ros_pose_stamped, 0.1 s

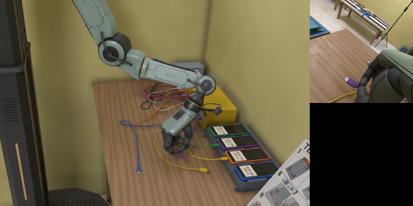R 447 -284 53, 5 -11 -99, -97 -24 -2, 0, tips 22 47 129, 25 64 131, 8 52 82, -13 50 72. Base. Camera 127 -1262 830, 20 85 -49, 98 -20 5
pose: {position: {x: 0.4475, y: -0.2842, z: 0.0528}, orientation: {x: 0.786, y: -0.615, z: 0.056, w: 0.029}}
gripper: {position: 0.0000}
thumb: {thumb_x: 0.0221, thumb_y: 0.0474, thumb_z: 0.1292}
index: {index_x: 0.0249, index_y: 0.0635, index_z: 0.1311}
middle: {middle_x: 0.0083, middle_y: 0.0523, middle_z: 0.0816}
ring: {ring_x: -0.0133, ring_y: 0.0501, ring_z: 0.0724}
base: {forward: 0.0000, left: 0.0000, turn_left: 0.000}

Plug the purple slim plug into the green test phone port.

pose: {position: {x: 0.4546, y: -0.2638, z: 0.0597}, orientation: {x: 0.838, y: -0.540, z: 0.072, w: 0.028}}
thumb: {thumb_x: 0.0240, thumb_y: 0.0605, thumb_z: 0.1221}
index: {index_x: 0.0279, index_y: 0.0516, index_z: 0.1239}
middle: {middle_x: 0.0083, middle_y: 0.0534, middle_z: 0.0807}
ring: {ring_x: -0.0133, ring_y: 0.0503, ring_z: 0.0722}
